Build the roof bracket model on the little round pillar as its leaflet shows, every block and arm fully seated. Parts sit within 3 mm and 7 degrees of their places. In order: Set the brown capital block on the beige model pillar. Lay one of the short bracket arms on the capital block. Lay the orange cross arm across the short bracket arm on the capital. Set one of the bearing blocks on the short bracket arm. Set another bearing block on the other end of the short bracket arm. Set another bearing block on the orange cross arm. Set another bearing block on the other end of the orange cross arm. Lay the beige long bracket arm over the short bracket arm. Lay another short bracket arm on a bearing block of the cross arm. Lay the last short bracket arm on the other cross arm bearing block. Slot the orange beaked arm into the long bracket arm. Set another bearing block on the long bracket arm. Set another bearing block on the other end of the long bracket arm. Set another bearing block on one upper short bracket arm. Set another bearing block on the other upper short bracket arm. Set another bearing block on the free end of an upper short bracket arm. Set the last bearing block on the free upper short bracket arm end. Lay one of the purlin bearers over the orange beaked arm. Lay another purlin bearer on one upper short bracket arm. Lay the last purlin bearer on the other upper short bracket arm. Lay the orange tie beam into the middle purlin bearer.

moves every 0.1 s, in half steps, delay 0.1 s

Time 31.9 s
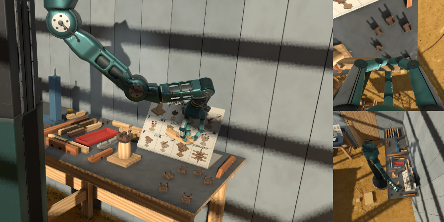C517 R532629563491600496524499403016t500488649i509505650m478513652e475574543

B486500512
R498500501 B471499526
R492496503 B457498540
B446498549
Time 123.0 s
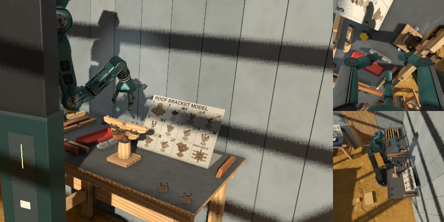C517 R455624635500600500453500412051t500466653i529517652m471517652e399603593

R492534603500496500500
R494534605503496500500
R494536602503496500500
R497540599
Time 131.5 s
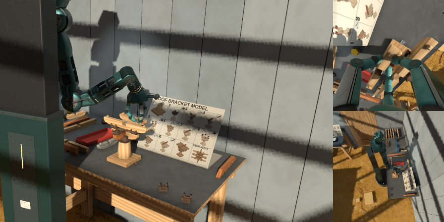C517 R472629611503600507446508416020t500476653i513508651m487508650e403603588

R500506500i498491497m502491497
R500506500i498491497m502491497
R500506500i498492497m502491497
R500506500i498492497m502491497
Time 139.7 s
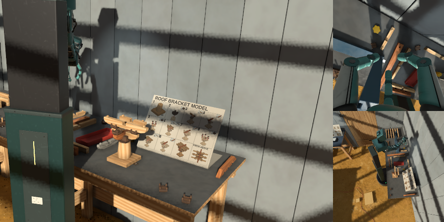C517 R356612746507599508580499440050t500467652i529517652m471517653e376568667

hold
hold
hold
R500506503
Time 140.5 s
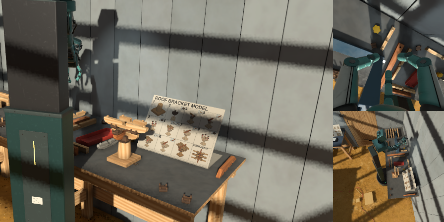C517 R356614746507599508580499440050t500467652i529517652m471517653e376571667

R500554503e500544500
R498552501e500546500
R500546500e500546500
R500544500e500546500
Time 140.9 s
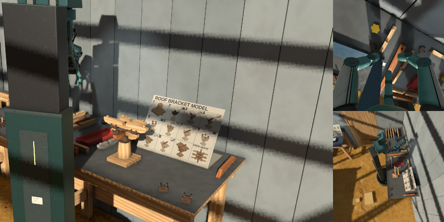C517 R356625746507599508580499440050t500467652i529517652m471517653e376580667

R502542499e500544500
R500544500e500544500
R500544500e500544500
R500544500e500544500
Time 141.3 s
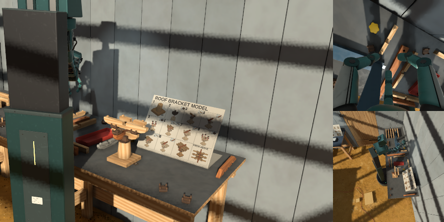C517 R356634746507599508580499440050t500467652i529517652m471517653e376589667

R500540500e500542500
R500540500e500542500
R500542500e500542500
R500540500e500542500
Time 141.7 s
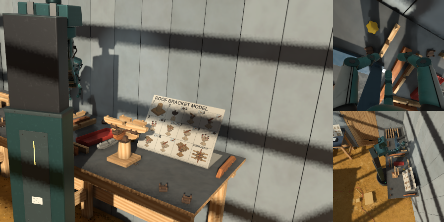C517 R356643746507599508580499440050t500467652i529517652m471517653e376598667

R500538500e500542500
R500532500e500542503
R500520500e500528503
hold
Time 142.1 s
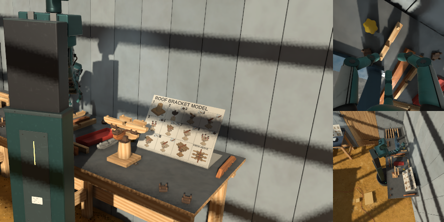C517 R356651746507599508580500440050t500467652i529517652m471517653e376606667

hold
hold
hold
R497520500
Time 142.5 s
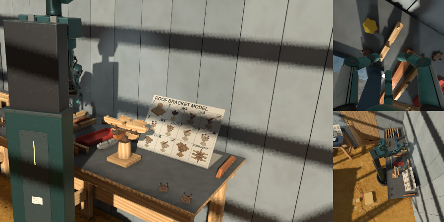C517 R356651746507599508580500440050t500467652i529517652m471517653e376608667

R494538499
R496548498501500502500
R500540500
R502524499
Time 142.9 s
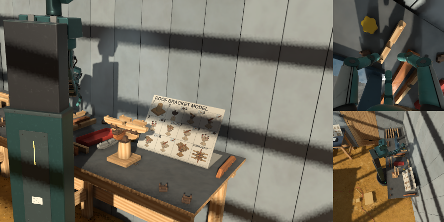C517 R355657746506599508580500440050t500467652i529517652m471517653e376609666

hold
R500500500
hold
R499502498
R492514493494500502500
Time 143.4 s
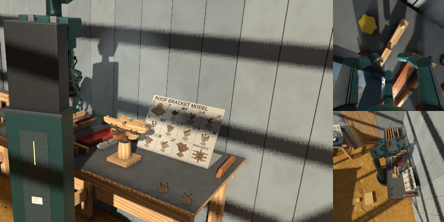C517 R355660746506599509580500440050t500467652i529517652m471517653e376610665

R487530487488500507500
R489542489487502510500
R494548492491502507500
R498544497495500504500
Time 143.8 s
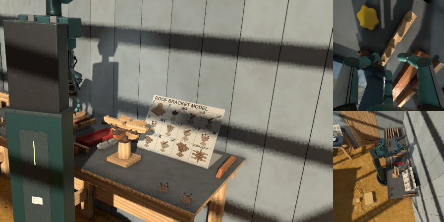C517 R353665744502600503580500440050t500467652i529517652m471517653e376608666

R499536498
R500520500
hold
hold
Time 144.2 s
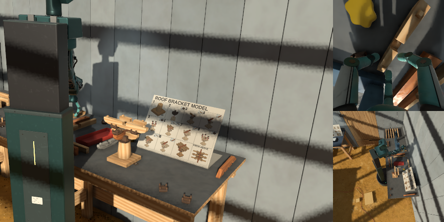C517 R353673743501600500580500440050t500467652i529517652m471517653e376607668

hold
Rt500505500i496498500m505497500
hold
Rt500505500i496498500m505497500
Rt500505500i496498500m505497500
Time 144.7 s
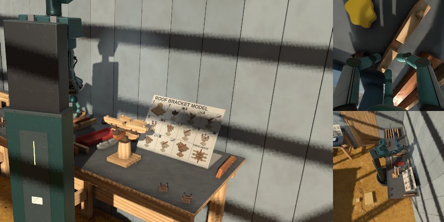C517 R353673743501600500580500440042t500471652i526515652m475514653e376607667

Rt500505500i496498500m505497500
Rt500505500i496498500m505497500
Rt500505500i496498500m505497500
Rt500501500i496498500m505497500
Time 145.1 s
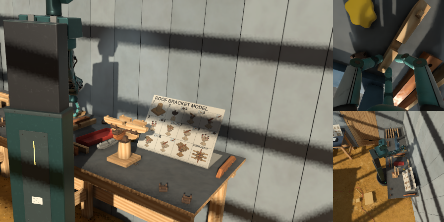C517 R353673743501600500580500440031t500477653i522512652m480512653e376607667

Rt500499500i496498500m501499499
Ri495497500
Ri495497500
Ri495497500
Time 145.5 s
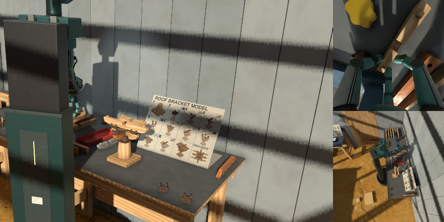C517 R353673743501600501580500440027t500475653i518510653m482511652e376607667

Ri495497499
Rt500504498i496498498m503499499
Rt500509497i492496496m508495497
Rt500513495i489493493m512493494
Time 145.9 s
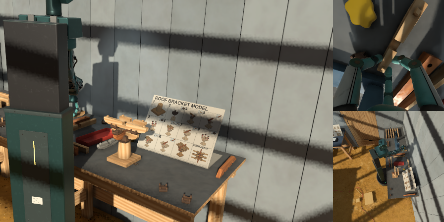C517 R353673743501600500580500440024t500476653i514508653m482510652e376607667

Rt500513495i488493493m511493494
Rt500514494i490494494m508495496
Rt500513495i493495496m504497498
Ri493494496m504496498
R500486500i493494496m504496498
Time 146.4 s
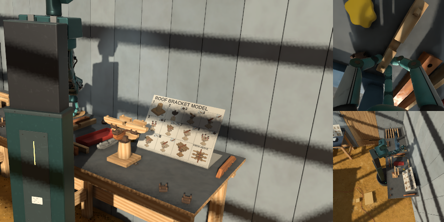C517 R353673743501600500580500440018t500475653i511507651m488507650e376607667

R500460500i494494496m504496498
R500438500t500514494i494493496m504495498
R500430500i494493496m503495498
R500448500i495493496m503495498
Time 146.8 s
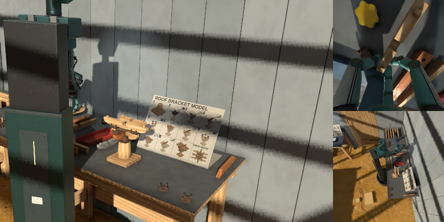C517 R353664743501600501580500440018t500475653i511507651m488507650e377608667

R500474500i495492496m503494497
R500494500i495492496m503494497
Ri495492496m502494498
Ri496492496m502494498
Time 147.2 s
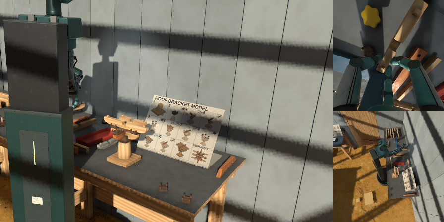C517 R353659743501600500580500440018t500475653i511507651m488507650e376607667

R500480500i496491496m502494498
R500446500i496491496m502494498
R500416500i496491497m501494499
R500400500i497491497m501494499
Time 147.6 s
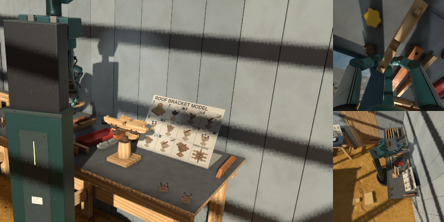C517 R353652743501600501580500440018t500475653i511507651m487507650e376607668

R500396500t500515494i497491497m501494499
R500392500i497491496m501493498
R500394500i497491497m501493498
R500394500i497491496m500493498
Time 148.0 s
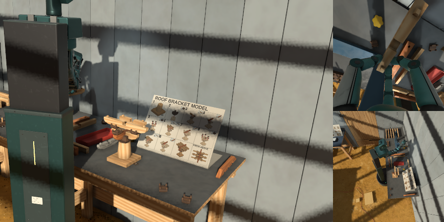C517 R353631743501600501580500440018t500476653i511507651m487507650e376601671

R500394500i497491497m500493499
R499394498i497491497m500493499
R496392498i497491497m500493499
R490394497t500515493i497491497m500492498
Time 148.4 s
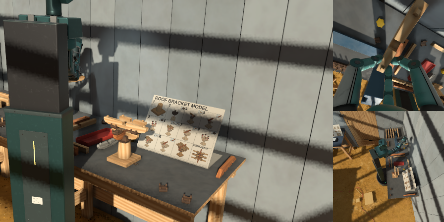C517 R352609743501600501580500440018t500476653i512507651m487507650e375589677

R475404494i497491497m500492498
R456418489i497491496m500493498
R442444485i497491497m500493499
R436472484i497491497m500493499
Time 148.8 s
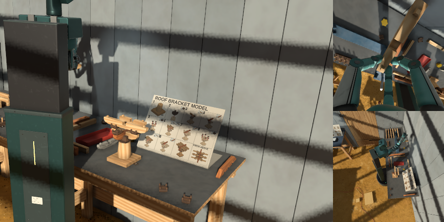C517 R346591742501600500580500440018t500476653i512507651m487507650e371576680

R449494487i497491497m500493499
R473500495i497491497m500493499
Ri497491497m500493499
R503500500i497491497m500492499
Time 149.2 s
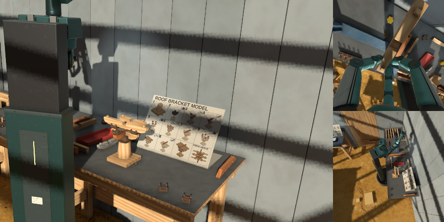C517 R338589740501600500580500440018t500476653i512507651m487507650e365573679

Ri497491496m500492498
Ri497491497m500492498 B499500498
Ri497491497m500492498 B497500494
Ri497491497m500493499 B494500487
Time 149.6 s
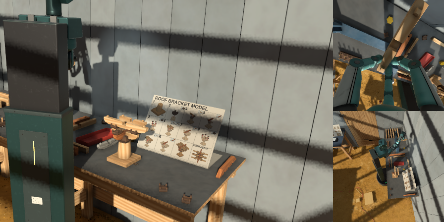C517 R339589740501600500579500439018t500476653i512507651m487507650e365573679

Ri497491497m500493499 B491500480
R503498498i497491497m500493499 B487500473
Ri497491497m500492499 B483500467
R502498499i497491496m500492498 B480501461
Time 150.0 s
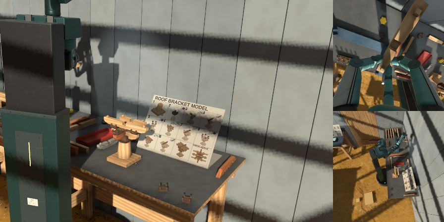C517 R350589739501600500575500434018t500476653i512507651m487507650e371573677

Ri497491497m500492498 B478501455
R502498499i497491497m500492498 B475501449
Ri497491497m500493499 B472501443
Ri497491497m500493499 B470501437
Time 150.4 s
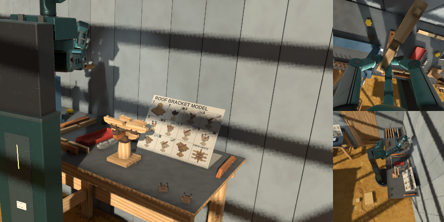C517 R372589733501600500564500424018t500476653i512507651m487507650e383573669

R500498497i497491497m500493499 B468502432
Ri497491497m500492499 B466502428
R502500499i497491497m500492498 B464502424
Ri497491497m500492498 B463502421
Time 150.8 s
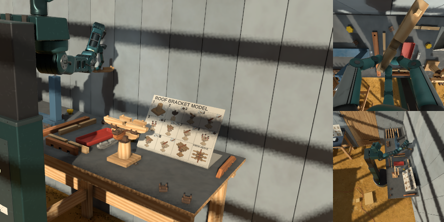C517 R401589718501600500547500412018t500476653i512507651m487507650e398573654

R500498500500502500500i497491497m500492498 B462503417
R500498500i497491497m500493499 B461503414
Ri497491497m500493499 B460503413
Ri497491497m500492499 B460503413
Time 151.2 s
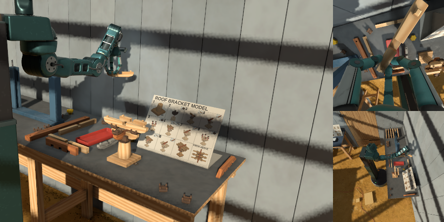C517 R430589695500600500524500403018t500476653i512507651m487507650e412573633

Ri497491496m500492498 B460503411
Ri497491497m500492498 B461503412
Ri497491497m500492498 B461503414
Ri497491497m500492499 B461503415
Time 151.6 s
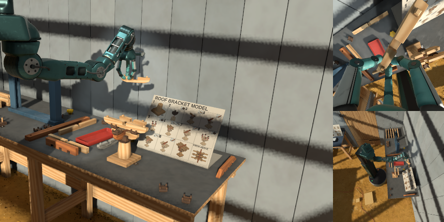C517 R454589663500600500499500400018t500476653i512507651m487507650e421573609

Ri497491497m500493499 B463503417
Ri497491497m500492499 B465503421
Ri497491497m500492498 B466503425
Ri497491497m500492498 B467503430
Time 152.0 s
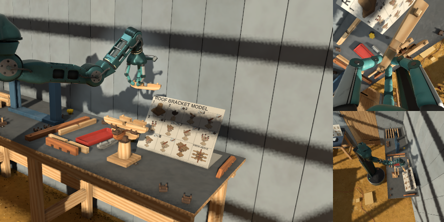C517 R468589630500600500475500403018t500476653i512507651m487507650e424573584

R498500501i497491497m500492498 B470502436
Ri497491497m500492499 B473502441
R500500503i497491497m500493499 B476502447
Ri497491497m500492499 B478502452
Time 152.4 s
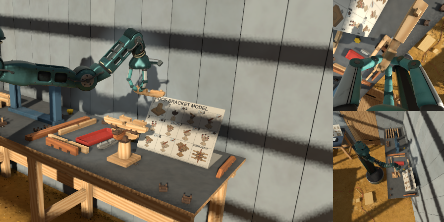C517 R474589601500600500458500409018t500476653i512507651m487507650e421573564

Ri497491496m500492498 B481501460
R500500503i497491497m500492498 B484501466
R498500504500498500500i497491497m500492498 B487501473
Ri497491497m500492499 B490501478
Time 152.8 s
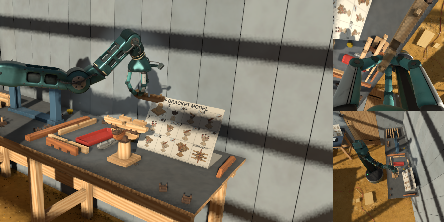C517 R474589584500600500448500415018t500476653i512507651m487507650e417573552

Ri497491497m500492499 B494501486
R501500502i497491497m500492499
Ri497491497m500492498
Ri497491497m500492498
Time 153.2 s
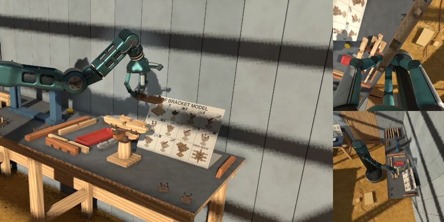C517 R473589580500600500446500416018t500476653i512507651m487507650e415573548

Ri497491497m500492498
Ri497491497m500492499
Ri497491497m500492499
Ri497491496m500492498
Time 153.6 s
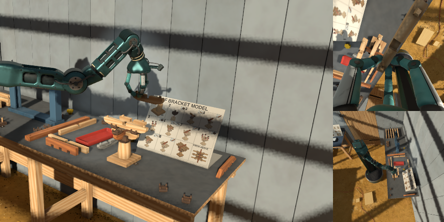C517 R474589580500600500446500416018t500476653i512507651m487507650e416573548

Ri497491497m500492498
Ri497491497m500492498
Ri497491497m500492499
Ri497491497m500492499
R487504506i497491497m500492499 B500500500
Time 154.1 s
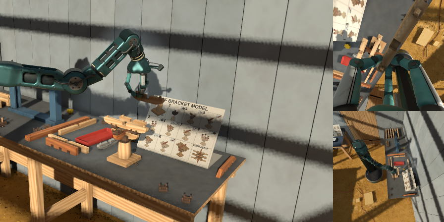C517 R474589579500600500446500416018t500476653i512507651m487507650e416573548

R456516519502500499500i497491497m500492498
R429528533i497491497m500492498
R413534541503500498500i497491497m500492498
R408538542503500498500i497491496m500492498
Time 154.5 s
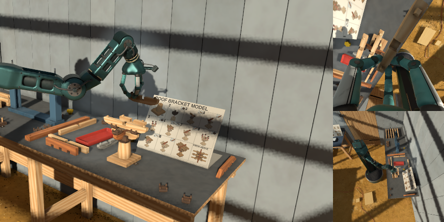C517 R467592583501600501446501416018t500476653i512507651m487507650e413581550

R410544541503500498500i497491496m500492498
R417554537i497491497m500492499
R426570533502500499500i497491497m500492499
R441584526502498499500i497491497m500492499
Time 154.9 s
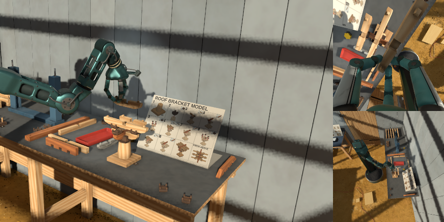C517 R449601591504600503446504416018t500476653i512507651m487507650e403597556

R461592518503498498500i497491497m500492498
R477590510i497491497m500492498
R490580503i497491497m500492498
R497560500i497491497m500492499
